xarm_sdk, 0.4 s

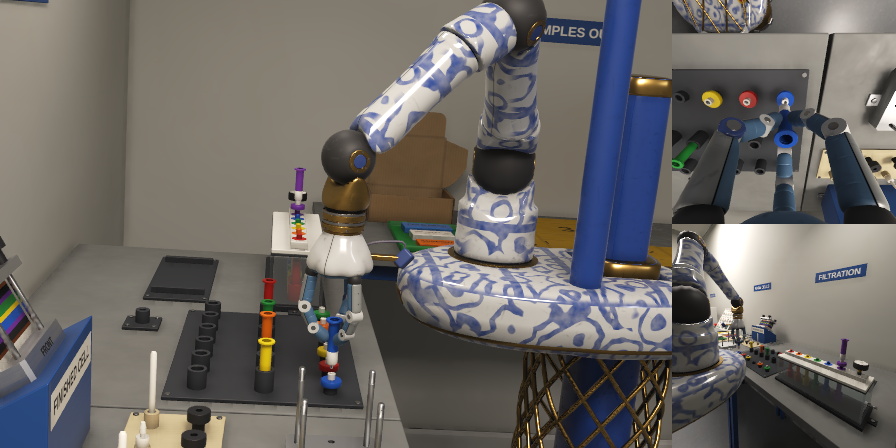R 357 339 90, 0 -1 -100, 50 87 0, 8, tips 0 -10 145, 11 7 145, -11 7 145. Base. Camera 450 1570 512, -7 -98 -21, -100 5 7
arm.set_servo_cartesian([357.4, 339.0, 89.7, -179.7, 0.3, 150.3])
arm.set_gripper_position(48)
arm.move_thumb(0.0, -10.4, 144.7)
arm.move_index(11.1, 6.6, 145.4)
arm.move_middle(-10.7, 6.9, 145.3)
base.move(0.0, 0.0, 0.0)

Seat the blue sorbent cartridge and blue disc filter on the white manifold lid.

arm.set_servo_cartesian([355.7, 339.0, 82.9, -181.0, 0.8, 150.3])
arm.set_gripper_position(263)
arm.move_thumb(0.0, 22.1, 119.0)
arm.move_index(-29.9, -17.4, 101.5)
arm.move_middle(28.8, -16.5, 102.6)
base.move(-0.1, 0.1, 0.0)
